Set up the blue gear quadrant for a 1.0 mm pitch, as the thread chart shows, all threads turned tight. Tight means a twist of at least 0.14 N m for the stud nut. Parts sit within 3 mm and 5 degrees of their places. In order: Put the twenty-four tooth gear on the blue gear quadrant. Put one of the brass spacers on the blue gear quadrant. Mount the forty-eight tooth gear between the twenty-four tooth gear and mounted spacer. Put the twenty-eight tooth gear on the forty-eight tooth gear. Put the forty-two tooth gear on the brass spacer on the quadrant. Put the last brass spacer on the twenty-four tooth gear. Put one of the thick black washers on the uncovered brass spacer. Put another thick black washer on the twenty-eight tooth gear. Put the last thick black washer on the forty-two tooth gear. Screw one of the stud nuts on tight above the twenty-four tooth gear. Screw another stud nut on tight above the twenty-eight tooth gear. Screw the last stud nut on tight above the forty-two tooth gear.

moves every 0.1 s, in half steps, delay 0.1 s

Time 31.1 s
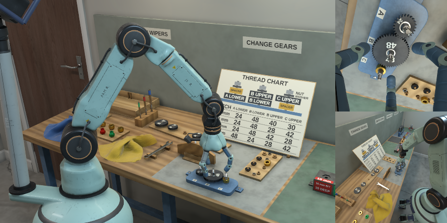C523 R525697572500600500563500577072t500456646i538522646m462522646e461574566

R497438524t500508499i489494498m511494498
R494450540500496500500t500503500i497498500m503498500
R493462556500492500500t500510498i488493497m512493497
R493472568500490500500t500499501i501501501m499500501
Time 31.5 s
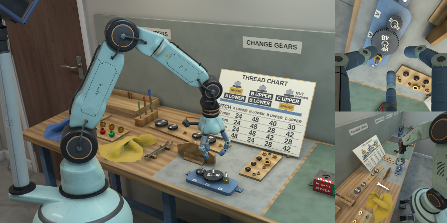C523 R524684579500600500562500579050t500466646i528516646m472516646e454570567

R490484584500488502500t500498501m497502501
R487490599500488500500
R484496611502488500500i503502501
R483500617502486500500
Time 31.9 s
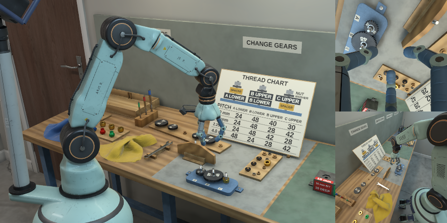C523 R522680599500600499555500584051t500466647i528516646m471517647e452572574

R485502617502486500500
R485500619502488500500
R483502615502490500500
R484506611502492500500
